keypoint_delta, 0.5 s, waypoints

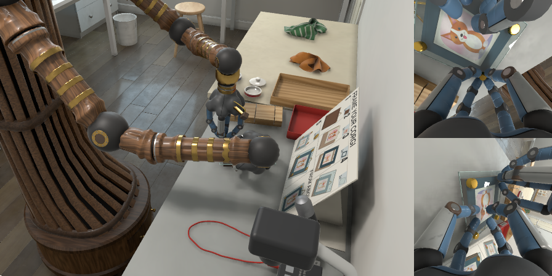R 152 771 872, 0 67 75, 70 -53 48, 28, tips 0 -24 179, 24 0 179, 0 24 179, -24 0 179. L 74 777 980, 0 100 0, -26 0 -97, 15, tips 0 18 180, 19 0 180, 0 -16 180, -16 0 180. Base. Camera 822, 1 63 77, 100 -2 0

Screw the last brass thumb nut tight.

R499510502487508492509493507t500485505i500500500m500500500r479497507 L500501499493501524509501478t500490495i487501493m500513491r513500492 B500500500
